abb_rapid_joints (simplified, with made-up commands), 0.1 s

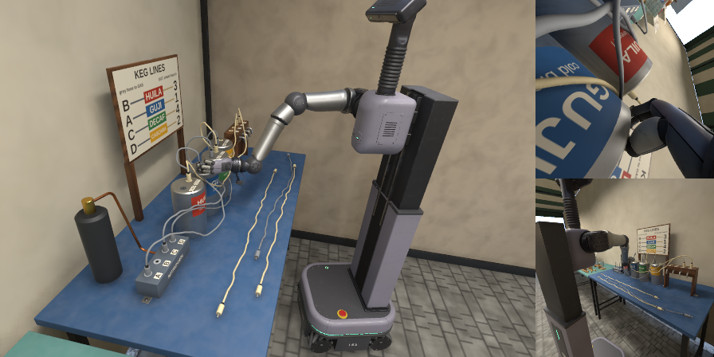R joints 94 -7 23 63 -4 63 -101, 708 8 221, 89 -45 -2, 44 88 19, 8, tips 10 31 103, 20 53 106, 5 52 107, -8 36 47. Torso joints 808. Base. Camera 557 1019 726, -9 -87 -48, -100 8 5
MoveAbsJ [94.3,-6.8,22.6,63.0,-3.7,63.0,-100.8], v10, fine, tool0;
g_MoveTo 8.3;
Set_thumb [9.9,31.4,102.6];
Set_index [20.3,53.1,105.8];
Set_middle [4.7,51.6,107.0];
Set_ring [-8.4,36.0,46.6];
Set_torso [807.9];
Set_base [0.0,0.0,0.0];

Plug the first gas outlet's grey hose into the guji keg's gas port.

MoveAbsJ [93.1,-7.2,22.4,62.1,-2.9,61.6,-101.3], v150, fine, tool0;
g_MoveTo 0.0;
Set_thumb [14.5,44.1,97.8];
Set_index [18.8,42.6,102.6];
Set_middle [4.8,38.1,100.9];
Set_ring [-8.4,36.0,46.5];
